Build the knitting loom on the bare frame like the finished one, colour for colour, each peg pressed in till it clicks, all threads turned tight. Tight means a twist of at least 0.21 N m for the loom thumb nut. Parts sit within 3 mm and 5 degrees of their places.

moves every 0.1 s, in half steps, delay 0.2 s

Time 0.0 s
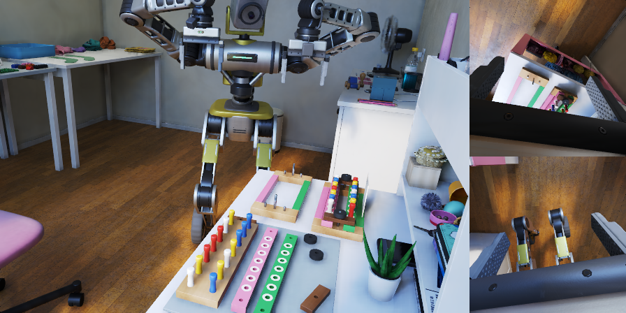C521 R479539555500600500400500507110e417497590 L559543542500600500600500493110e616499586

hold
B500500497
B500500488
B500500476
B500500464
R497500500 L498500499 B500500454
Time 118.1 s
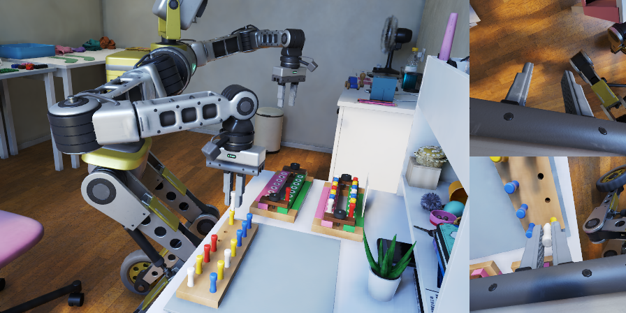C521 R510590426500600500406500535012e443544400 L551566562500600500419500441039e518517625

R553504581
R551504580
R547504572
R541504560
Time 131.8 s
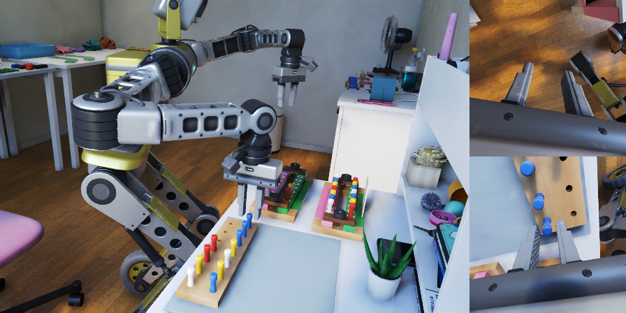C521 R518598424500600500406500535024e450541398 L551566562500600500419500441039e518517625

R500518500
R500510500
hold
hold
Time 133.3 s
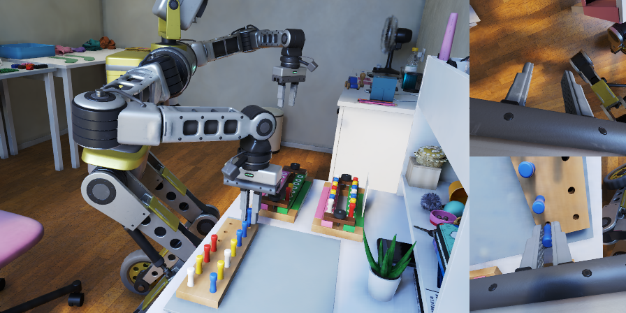C521 R518598424500600500406500535012e451540398 L551566562500600500419500441039e518517625

R531476581
R534486590
R534488590
R535488589e597458519
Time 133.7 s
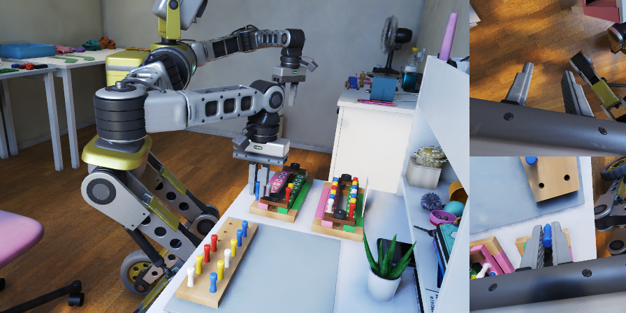C521 R523589437500600500406500535012e463536397 L551566562500600500419500441039e518517625

R533490585e594458527
R528508571e578468528
R519528553
R510534527
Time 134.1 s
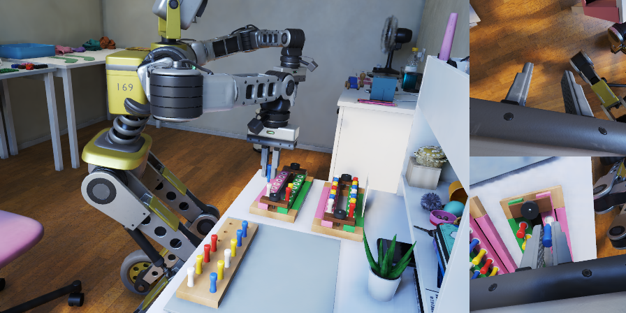C521 R531586457500600500406500535012e485527401 L551566562500600500419500441039e518517625

R503530507
R500518500
hold
hold
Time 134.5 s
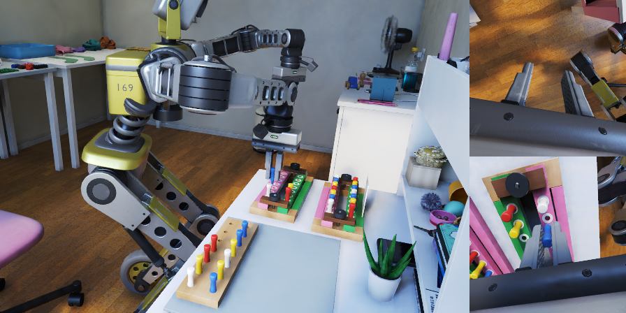C521 R533592464500600500406500535012e493526405 L551566562500600500419500441039e518517625

hold
R500510497
R500520497
R500522500
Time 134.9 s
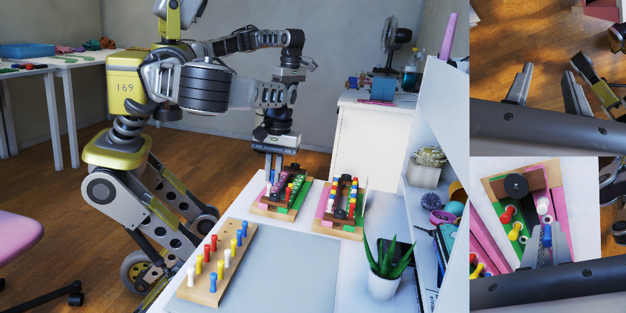C521 R533593464500600500406500535012e494526405 L551566562500600500419500441039e518517625

R500518500
R500516500
R500514500
R500510500
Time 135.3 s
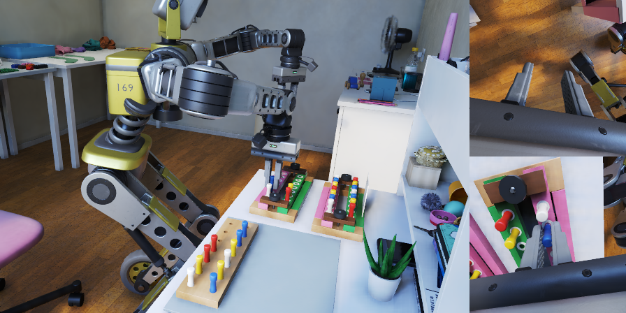C521 R533598463500600500406500535012e494527405 L551566562500600500419500441039e518517625

hold
hold
R498514499
R500522497
R500526497
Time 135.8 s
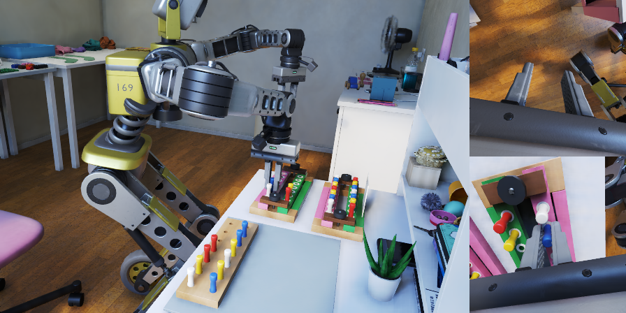C521 R533598464500600500406500535012e494528405 L551566562500600500419500441039e518517625

R498526496
R498520496
R498518496
R498510499
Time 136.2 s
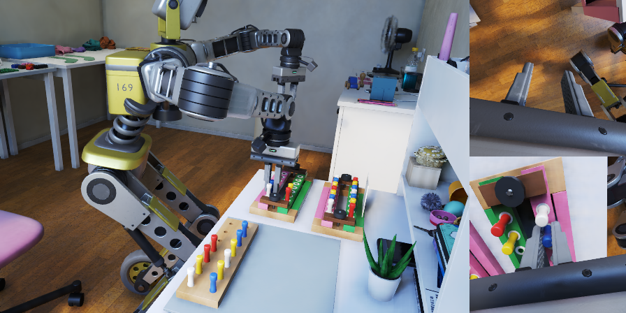C521 R533600463501600500406500535012e494528405 L551566562500600500419500441039e518517625

R498502499
R500500500
hold
hold
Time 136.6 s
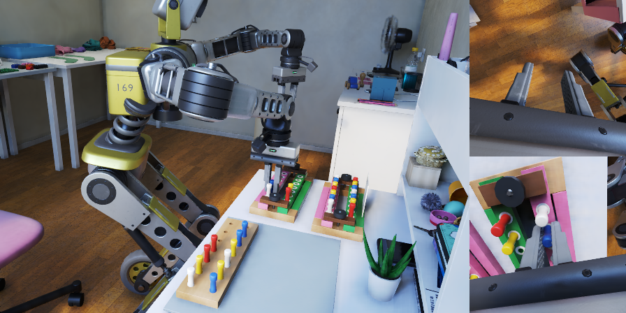C521 R533600463501600500406500535012e494528405 L551566562500600500419500441039e518518625

hold
R500500500500500500512
hold
hold
hold
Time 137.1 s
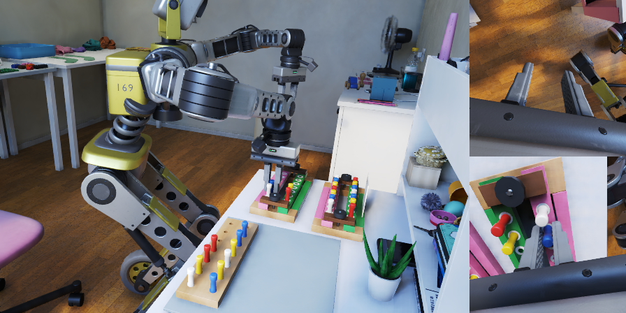C521 R533600463500600500406500535024e494528405 L551566562500600500419500441039e518517625

R498488499
R498466499
R493452483
R485450455
